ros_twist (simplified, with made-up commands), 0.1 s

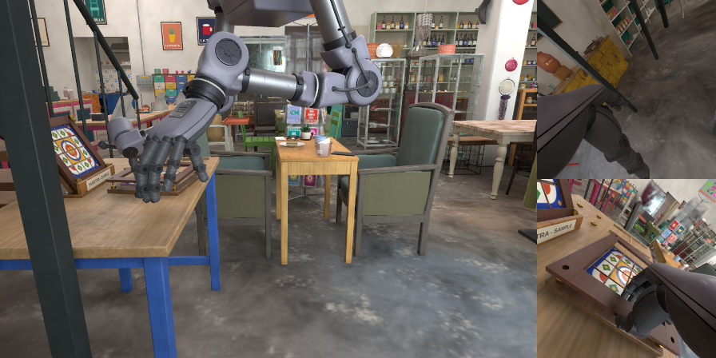R 329 -388 837, -4 -9 -100, -48 -87 10, 28, tips 15 26 124, 22 69 126, 5 69 126, -12 42 56, -28 40 51. L 280 320 1005, 0 0 -100, -86 -50 0, 96, tips 15 12 123, 26 -105 124, 5 -106 125, -16 -106 122, -40 -102 103. Base. Camera 330 879 1162, -34 -90 -27, -93 36 -1

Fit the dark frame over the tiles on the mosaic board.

right_twist: {linear: {x: 0.002, y: -0.005, z: -0.001}, angular: {x: 0.03, y: -0.02, z: 0.00}}
right_gripper: {position: 0.013}
right_thumb: {thumb_x: 0.000, thumb_y: 0.000, thumb_z: 0.000}
right_index: {index_x: 0.000, index_y: 0.000, index_z: 0.000}
right_middle: {middle_x: 0.000, middle_y: 0.000, middle_z: 0.000}
right_ring: {ring_x: 0.000, ring_y: 0.000, ring_z: 0.000}
right_little: {little_x: 0.000, little_y: 0.000, little_z: 0.000}
left_twist: {linear: {x: 0.000, y: 0.000, z: 0.000}, angular: {x: 0.00, y: 0.00, z: 0.00}}
left_gripper: {position: 0.096}
left_thumb: {thumb_x: 0.000, thumb_y: 0.000, thumb_z: 0.000}
left_index: {index_x: 0.000, index_y: 0.000, index_z: 0.000}
left_middle: {middle_x: 0.000, middle_y: 0.000, middle_z: 0.000}
left_ring: {ring_x: 0.000, ring_y: 0.000, ring_z: 0.000}
left_little: {little_x: 0.000, little_y: 0.000, little_z: 0.000}
cmd_vel: {linear: {x: 0.000, y: 0.000}, angular: {z: 0.00}}
